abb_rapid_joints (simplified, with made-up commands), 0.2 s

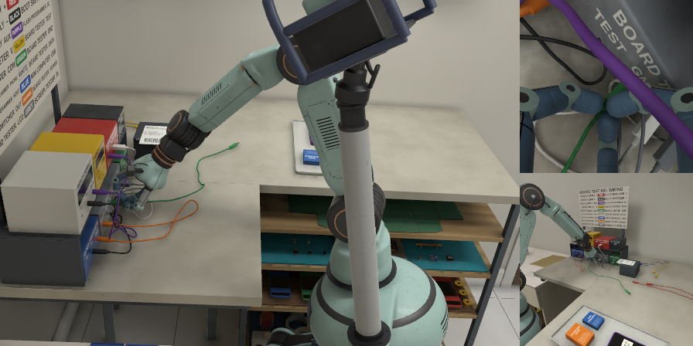R joints 0 7 118 66 20 -13, 522 78 878, 54 31 -78, 65 -75 15, 6, tips 0 -12 132, 8 5 129, -10 7 131. Torso joints 114. Base. Camera -117 1117 1683, 24 -83 -51, -95 -31 6
MoveAbsJ [0.0,6.5,118.2,66.1,19.8,-12.9], v10, fine, tool0;
g_MoveTo 6.1;
Set_thumb [0.0,-12.0,131.5];
Set_index [8.1,4.6,129.2];
Set_middle [-9.6,7.0,131.2];
Set_torso [114.4];
Set_base [0.0,0.0,0.0];

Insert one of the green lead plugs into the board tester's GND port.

MoveAbsJ [0.5,5.4,119.9,67.5,20.0,-14.7], v50, fine, tool0;
g_MoveTo 23.3;
Set_thumb [0.0,-18.3,133.1];
Set_index [18.7,10.7,133.3];
Set_middle [-16.7,9.4,132.6];
